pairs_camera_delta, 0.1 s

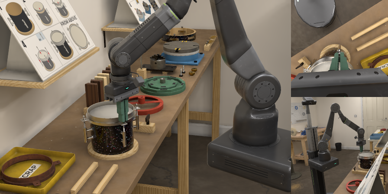R -73 67 1585, 3 94 35, -67 28 -69, 4. Base. Camera 1618, -3 -93 -36

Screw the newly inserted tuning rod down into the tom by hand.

position x=+0 y=+0 z=+0 rotation rx=+0.8 ry=+23.8 rz=+9.0 grip=-4 | base forward=+0 left=+0 turn_left=+0.0
